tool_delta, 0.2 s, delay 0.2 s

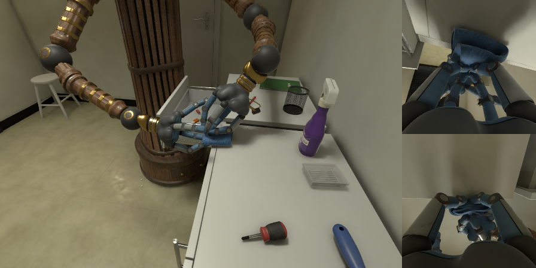R 20 412 548, 97 15 -20, 25 -70 67, 140, tips 0 -20 179, 21 -1 179, 0 140 161, -139 0 161. L 24 384 555, -60 79 -15, 71 44 -55, 8, tips 0 14 177, 13 0 178, 0 -14 178, -14 0 178. Camera 1223, 0 59 81, 100 1 0

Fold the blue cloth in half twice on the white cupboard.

R500500500500500500499t500500500i499501499m500500500r499500499 L503499501500500500501t500501501i501500500m500500500r500500500
